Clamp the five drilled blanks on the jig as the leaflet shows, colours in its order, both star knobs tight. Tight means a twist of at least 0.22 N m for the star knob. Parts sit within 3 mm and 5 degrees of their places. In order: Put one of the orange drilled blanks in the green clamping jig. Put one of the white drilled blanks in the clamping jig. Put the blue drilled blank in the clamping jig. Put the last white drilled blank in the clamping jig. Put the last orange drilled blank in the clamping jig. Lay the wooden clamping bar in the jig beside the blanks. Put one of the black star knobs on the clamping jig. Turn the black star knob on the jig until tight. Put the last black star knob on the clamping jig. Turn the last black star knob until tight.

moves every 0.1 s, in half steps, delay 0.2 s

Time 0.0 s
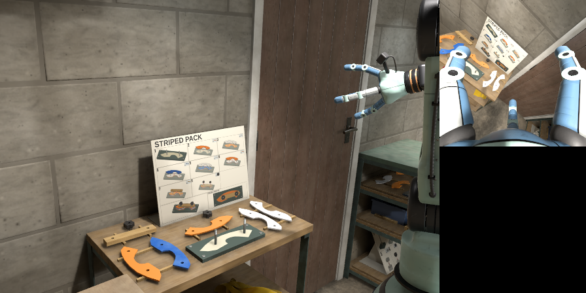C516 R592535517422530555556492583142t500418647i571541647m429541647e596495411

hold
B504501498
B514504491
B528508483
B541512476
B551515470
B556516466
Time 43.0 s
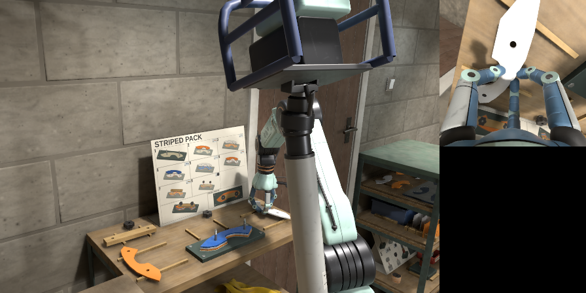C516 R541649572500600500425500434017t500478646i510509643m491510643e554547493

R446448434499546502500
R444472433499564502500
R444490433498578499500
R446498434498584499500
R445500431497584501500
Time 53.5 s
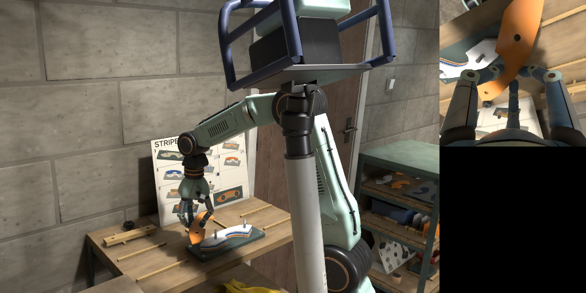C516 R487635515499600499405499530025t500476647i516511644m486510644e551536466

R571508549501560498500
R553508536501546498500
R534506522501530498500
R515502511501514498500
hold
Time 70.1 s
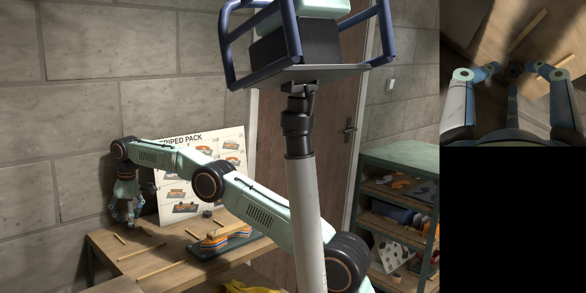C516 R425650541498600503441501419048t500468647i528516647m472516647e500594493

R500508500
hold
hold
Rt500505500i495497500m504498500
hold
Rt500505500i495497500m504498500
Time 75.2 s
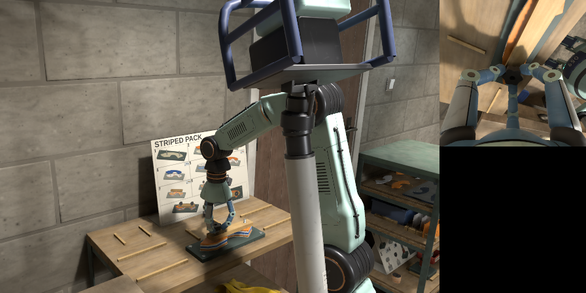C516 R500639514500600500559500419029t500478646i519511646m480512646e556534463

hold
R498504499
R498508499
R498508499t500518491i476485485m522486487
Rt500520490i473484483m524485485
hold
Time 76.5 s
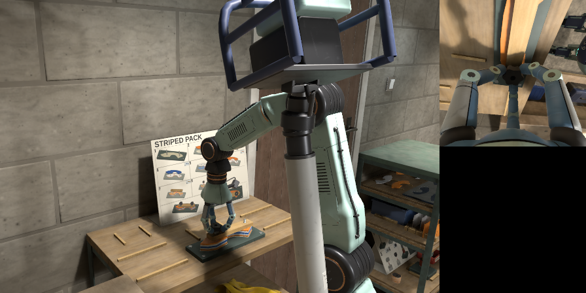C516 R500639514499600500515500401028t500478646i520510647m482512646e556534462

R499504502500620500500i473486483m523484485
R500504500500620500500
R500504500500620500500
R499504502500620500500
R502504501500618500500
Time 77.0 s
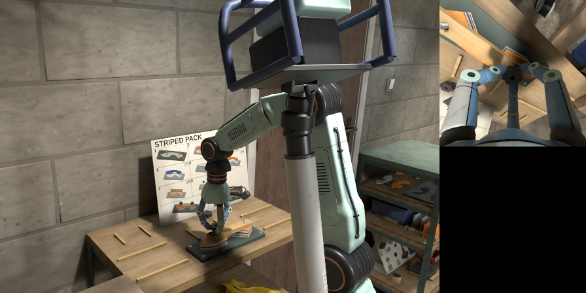C516 R500639514500600500417500444028t500478646i519511646m481512645e556534463

R502504501501620498500
R502504501501620498500
R502502501500618500500
R502502501500620500500
R502502501501618498500
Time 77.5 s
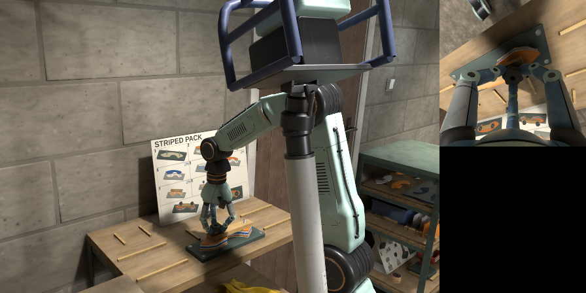C516 R500639514500600500419500559028t500478646i519511646m481512646e556534463

R503502499501618498500
R503502499502620501500
R503502499502622501500
R503502499501620498500i473486483m522484486
R501502498501618498500
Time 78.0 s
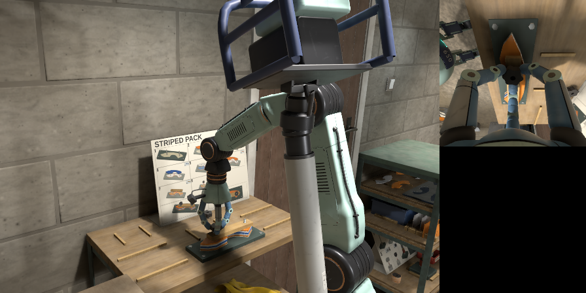C516 R500639514500600500506500600028t500478646i519511646m481512646e556534462

R501502498500620500500
R501500498500620500500
R501500498501620498500
R501500498501620498500
R501500498501616498500
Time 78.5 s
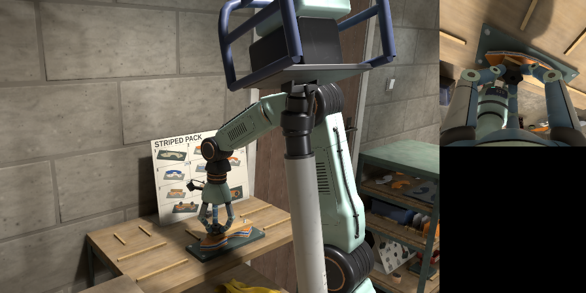C516 R500639514500600500592500538028t500478646i519511646m481511646e556534463

R499500497501606498500
R499500497500586500500
R499500497500550500500
R499500497500520500500
hold
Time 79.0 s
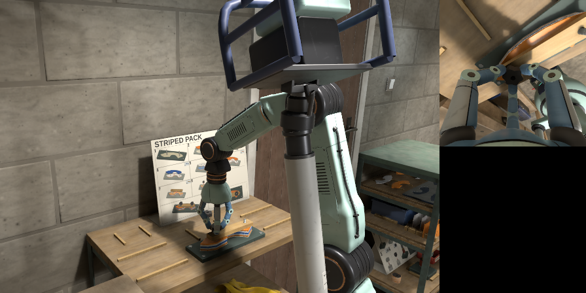C516 R500639514500600500586500450028t500478646i519511646m481511646e556534463

hold
R498500499500498500500t501515493i479488488m518488490
R498500499500492500500t500505498i492496497m506496497
R499500497500472500500t500499500i501500500m499500500
R499500497500448500500t500497500i503501500m498502500
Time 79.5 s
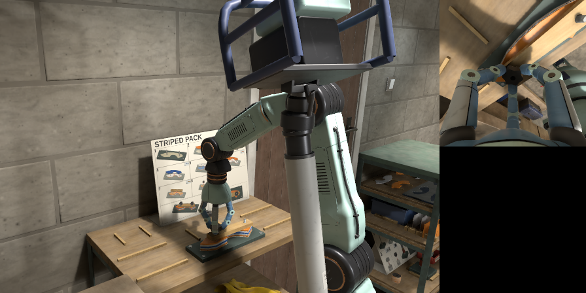C516 R500639514499600500585500447029t500478646i519511646m481511646e556534463

R500500500498416499500t500496500i503502500m497502500
R500500500498394499500
R500502500500384500500i502500500
R502500501499382502500i502501500
R502500501499384502500t500499500m499500500
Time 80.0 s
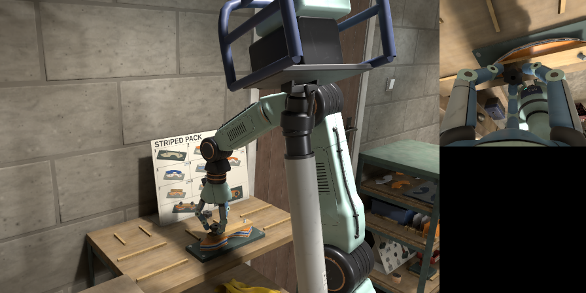C516 R500639514500600500599500515037t500473646i523514647m477513646e555534463

R500500500500382500500
R500500500500382500500m499501501
R500500500497382501500
R500500500497384501500
R500500500500384500500
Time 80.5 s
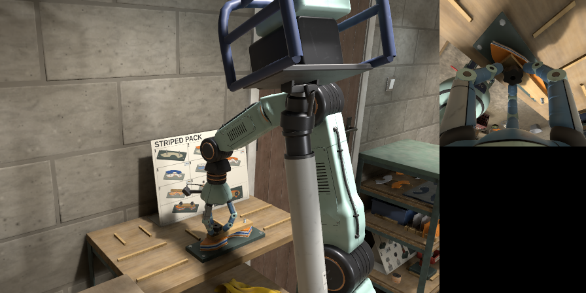C516 R500639514500600500529500596040t500472646i524514647m476514646e556534463

R500500500500382500500
R500500500499382502500
R499500502499382502500
R500500500500382500500
R500500500500382500500
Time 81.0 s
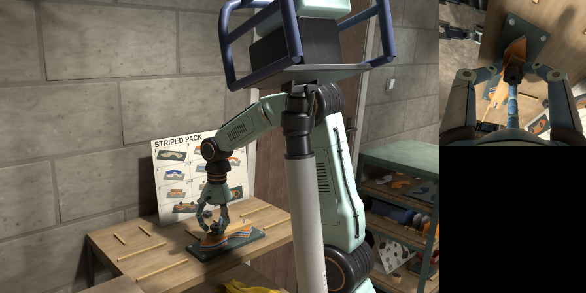C516 R500639514499600500428500569041t500472646i524515647m476515647e556534463

R500500500498382499500
R500500500498384499500
R500500500500382500500
R500500500499382502500
R500500500499384502500
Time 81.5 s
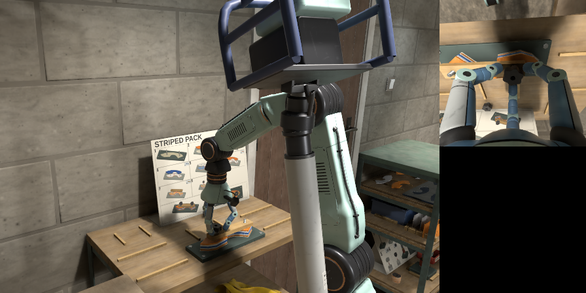C516 R500639514500600500406500465041t500472646i524515647m476515647e556534463

R500500500500382500500
R500500500500382500500
R500500500500382500500
R500500500500384500500
R500500500500396500500
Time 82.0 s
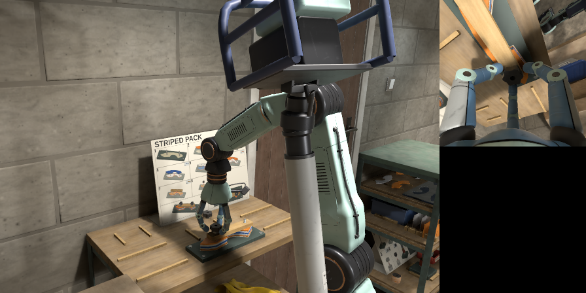C516 R500639514500600500500500400041t500472646i524515647m476515647e556534463

R500500500499416502500
R500500500499450502500
R500500500500484500500
hold
hold
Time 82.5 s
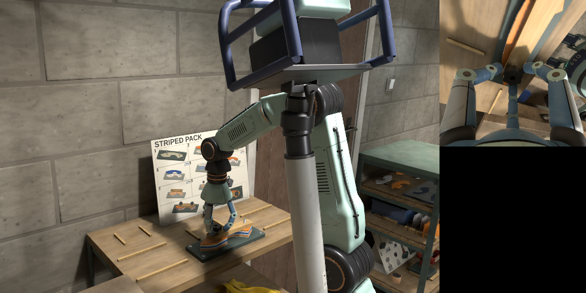C516 R500639514500600500559500419041t500472646i524515647m476515647e556534463

Rt500504501i495497500m505497500
R500500500500502500500
R500500500500504500500t500504501i495497500m505497500
R500500500500508500500t500506500i495497500m505497500
R500500500500526500500t500505498i495497498m505496498
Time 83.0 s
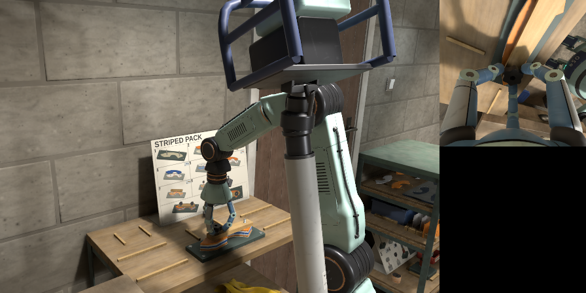C516 R500639514500600500558500418033t500476647i521512647m479513647e556534463

R500500500500550500500t500513494i484491492m515490492
R500500500500580500500t500520490i475486485m524485485
R500500500501606498500t500522488i472485482m527484482
R500500500501616498500t500521489i473485483m526484483
R500500500500618500500
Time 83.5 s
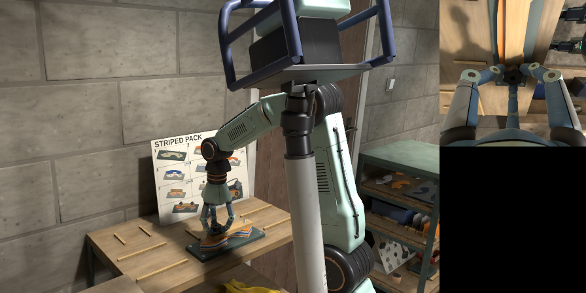C516 R500639514500600500503500400028t500478646i519511647m481512647e555534463

R500498500500618500500
R500498500501620498500
R500498500501618498500
R500498500502618501500
R500498500502618501500
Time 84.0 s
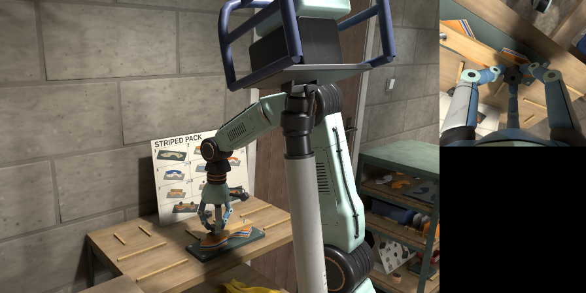C516 R500640514500600500411500454028t500478646i519511647m481512646e555534463

R500498500501620498500
R500498500501618498500
R500498500500618500500
R500498500500618500500
R500500500500620500500
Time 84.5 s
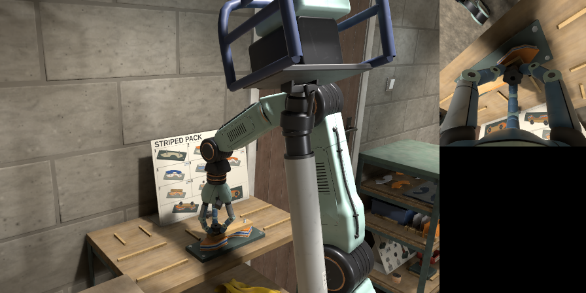C516 R500640514500600500420500559028t500478646i519511646m481512646e556534463

R500498500501618498500i473486483
R500498500501618498500
R500498500502618501500
R500498500502620501500
R500498500501620498500
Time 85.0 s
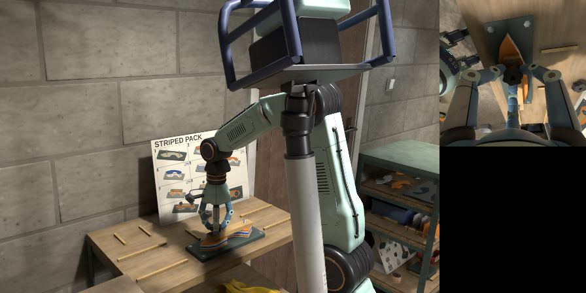C516 R500640514500600500518500598028t500478646i519511646m481512646e556534463

R500498500501618498500
R500498500500620500500
R500498500500618500500
R500498500501618498500
R500498500503616499500
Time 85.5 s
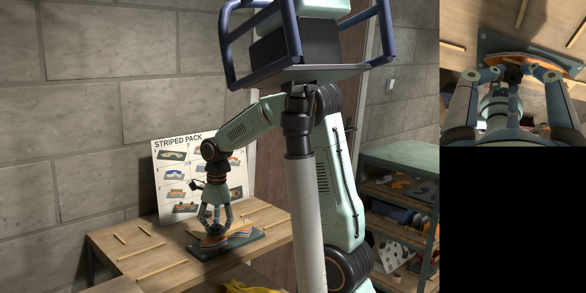C516 R500640514500600499597500526028t500478646i519511646m481512646e555534463

R500498500502604501500
R500498500500584500500
R500498500500548500500
R500498500500516500500
hold
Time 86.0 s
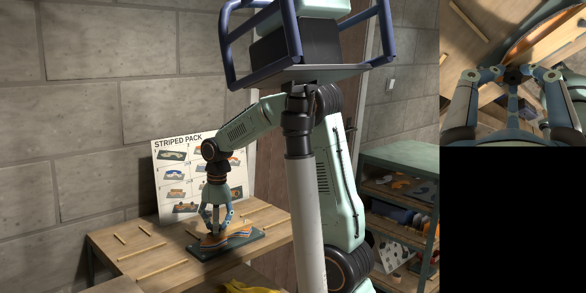C516 R500640514500600500584500446028t500478646i519511646m481512646e555534463

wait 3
R501496498
Ri473487483m525483483
hold
hold
Rt500511495i486493493m514492493
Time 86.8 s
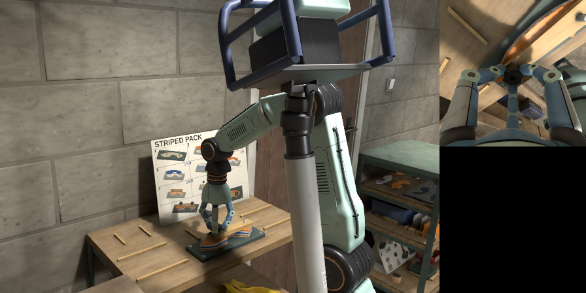C516 R500640514500600500584500445028t500478646i519511646m481511646e556534463

R501496498500494500500t500501500i500499500m501500500
R500496500500472500500t500498500i502501500m498501500
R500498500500446500500t500496500i504502500m497502500
R500498500500418500500t500496499m497503499
R501500498500394500500i503501500
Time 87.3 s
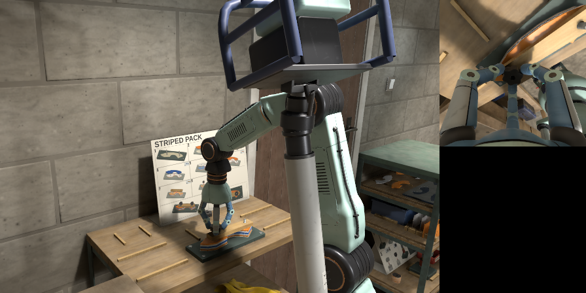C516 R500639514500600500596500472035t500474647i522513647m478512647e556534463

R500500500500386500500t500499500i502501500
R500500500498384499500
R500500500497382501500t500499501
R500502500499382502500t500499500i501500500m499500500
R500500500499380502500
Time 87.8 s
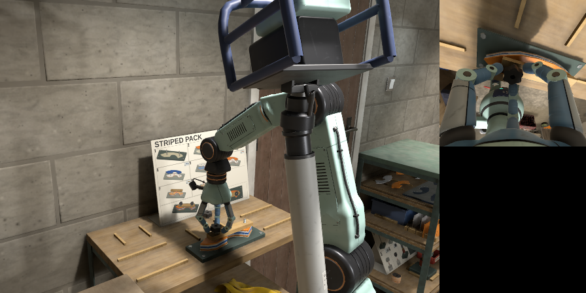C516 R500639514500600500577500564040t500472646i524514647m476514646e556534463

R500500500500382500500
R500500500500382500500
R500500500498382499500
R500500500498384499500
R500500500499384502500
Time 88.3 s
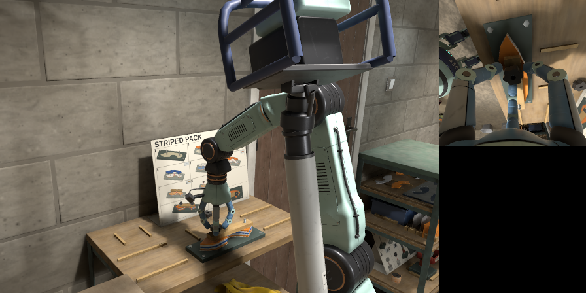C516 R500639514500600500476500597041t500471646i525514647m475514646e556534463

R500500500499382502500
R500500500500382500500
R500500500500382500500
R500500500498382499500
R500500500498382499500
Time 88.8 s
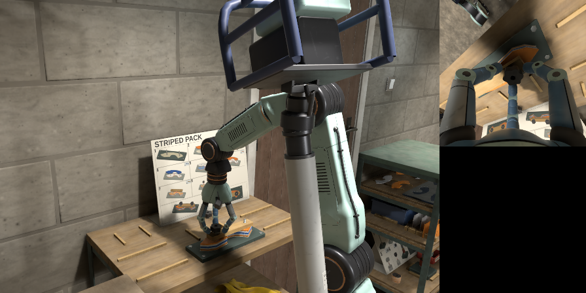C516 R500639514500600500402500521041t500471646i525514647m475514646e556534462

R500500500500382500500
R500500500499380502500
R500500500499382502500
R500500500500384500500
R500500500500382500500
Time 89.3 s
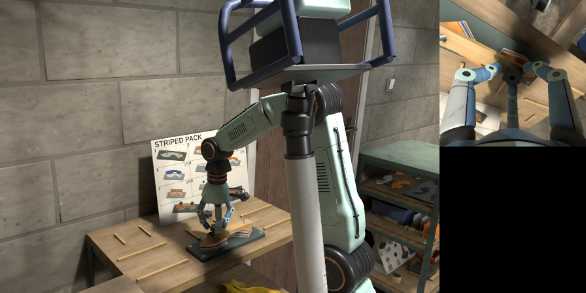C516 R500639514499600500438499422041t500471646i525514647m475514646e556534463

R500500500500382500500
R500500500500384500500
R500500500500398500500
R500500500500418500500
R500500500500450500500
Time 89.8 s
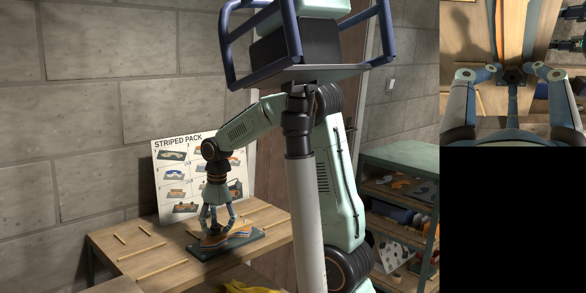C516 R500639514500600500539500408041t500471646i525514647m475514646e556534463

hold
hold
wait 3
R500502500
hold
hold
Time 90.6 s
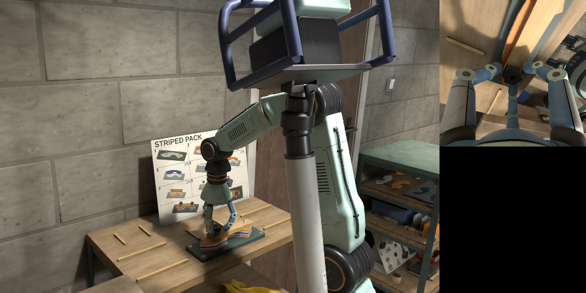C516 R500639514500600500558500418041t500471646i525514647m475514646e556534463

hold
Rt500504500i495498500m503498500
hold
R500500500500502500500t500504500i495498500m503498500
R500500500500508500500t500504500i495497500m503498500
R500500500500526500500t500502500m503498500
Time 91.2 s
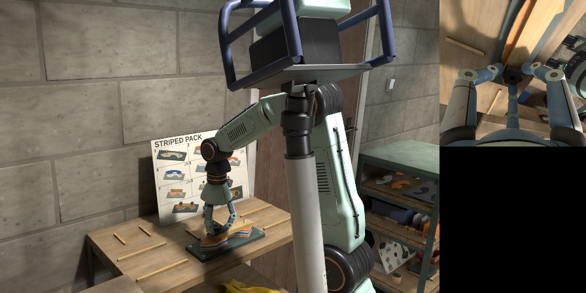C516 R500640514500600500557500418034t500475646i521512647m478513646e556534463

R500500500500550500500t500499500i500500499m503498500
R500500500500580500500t500504498i494497497m504498498
R500500500500606500500t500513495i483491492m514492493
R500500500500614500500t500521491i474486486m522486487
R500500500500616500500t500522489i472485483m524484484
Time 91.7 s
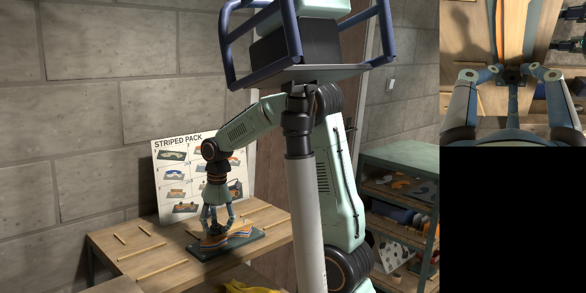C516 R500640514500600500501500400030t500476646i520511646m480513646e556534463

R500500500501618498500t500521490m524484485
R500500500501620498500
R500498500500616500500i474485484
R500498500500616500500
R500500500501618498500
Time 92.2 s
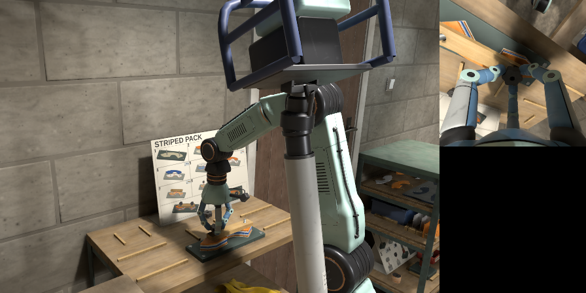C516 R500640514500600500411500454028t500478646i518511646m480512646e556534463

R502500501501618498500
R502498501502620501500
R502500501502618501500
R502500501501616498500
R502498501499618497500
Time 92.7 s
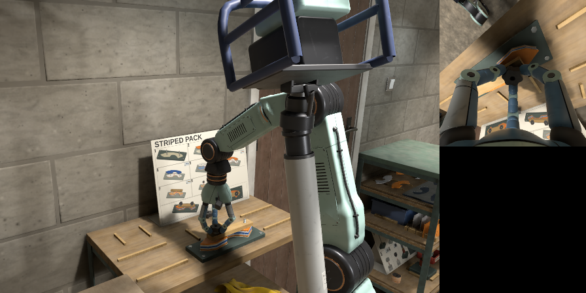C516 R500640514499600500420499560028t500478646i518511646m481512646e556534463

R502500501500616500500
R503500499502618501500
R503498499501620498500
R503498499501620498500m523483485
R503500499500618500500
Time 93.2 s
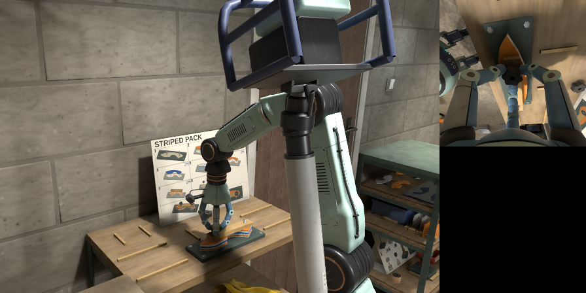C516 R500640514500600500518500598028t500478646i519511646m481512646e555534463

R503500499500616500500
R501498498501618498500
R501500498501618498500
R501500498500618500500
R501498498500616500500
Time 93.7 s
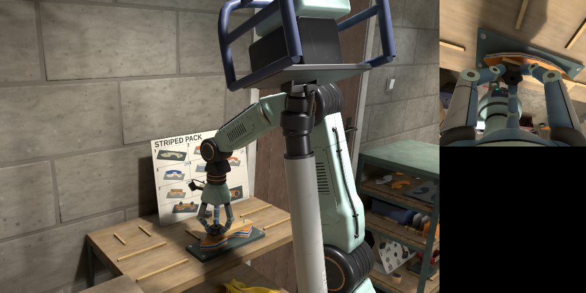C516 R500640515500600500596500527028t500478646i518511646m480512646e555534463

R501498498500604500500
R501500498501586498500
R499498497501550498500
R499498497500516500500
hold
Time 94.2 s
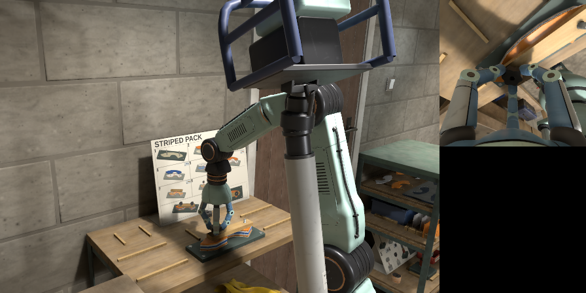C516 R500640514500600500585500447028t500478646i518511646m480511646e555534463

hold
R499498497500498500500t500511496i486492494m513491494
R499498497500492500500t500500499i499500500m501500500
R498500499498470499500t500498500i502501500m498501500
R498500499498446499500t500496500i503502500m497502500
R500500500499416502500t500497500m497502500
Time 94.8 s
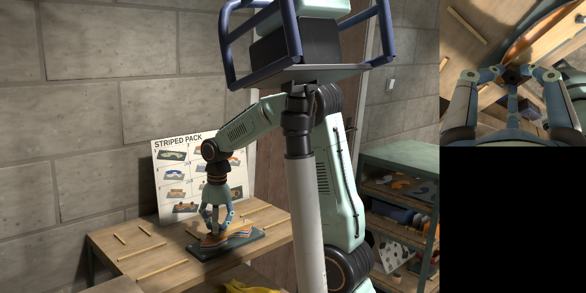C516 R500640514500600500587500450031t500476646i519511647m479512646e555534463

R500500500499392502500
R500500500499386502500t500500499i501500499m499500500
R500500500500382500500t500500499i503501500m500501500
R500500500500382500500t500499500
R500500500498382499500t500499501i502501500m500501500
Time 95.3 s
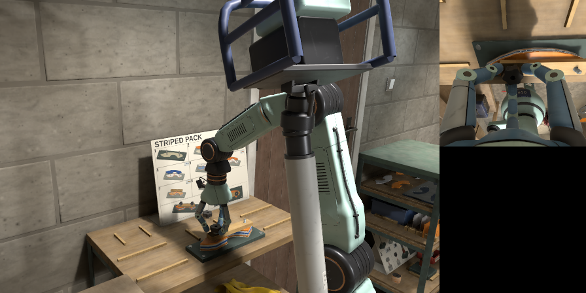C516 R500640514500600500593500536037t500473646i522513647m476513646e556534463

R500500500497382501500m499500500
R500500500499382502500
R500500500499382502500
R500500500500382500500
R500500500500382500500
